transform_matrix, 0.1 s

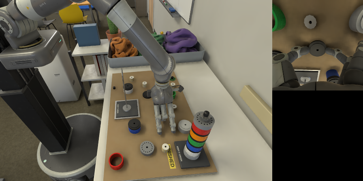R 660 -268 17, 0 -3 -100, 1 -100 3, 48, tips 0 -37 158, 30 125 157, 0 34 160, -30 121 160. Base. Camera 520 -766 626, 4 75 -67, 99 -10 -5
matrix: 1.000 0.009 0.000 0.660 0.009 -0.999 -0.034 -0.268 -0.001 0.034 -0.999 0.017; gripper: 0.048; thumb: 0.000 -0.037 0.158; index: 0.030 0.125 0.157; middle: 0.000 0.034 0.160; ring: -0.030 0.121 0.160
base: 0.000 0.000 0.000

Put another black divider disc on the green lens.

matrix: 1.000 0.008 -0.001 0.660 0.008 -0.999 -0.040 -0.269 -0.002 0.040 -0.999 0.015; gripper: 0.034; thumb: 0.000 -0.036 0.160; index: 0.030 0.120 0.161; middle: 0.000 0.030 0.160; ring: -0.030 0.120 0.160
